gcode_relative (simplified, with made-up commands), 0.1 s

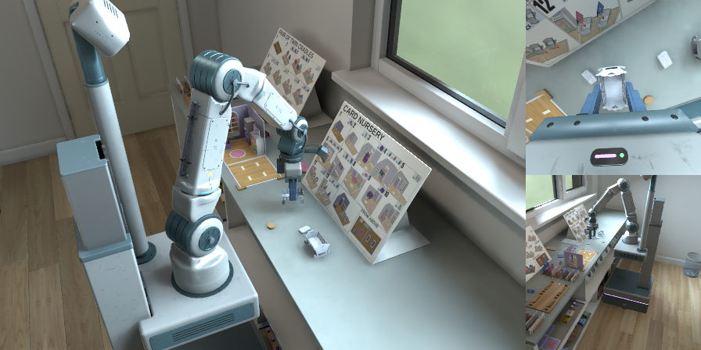R 398 160 786, -1 0 -100, -37 -93 0, 40. Base. Camera -103 -967 1710, 28 77 -57, 93 -37 -5

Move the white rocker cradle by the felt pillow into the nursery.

G91 G1 X-2.5 Y22.4 Z0.9 A-0.1 B0.0 C1.6 S36.0
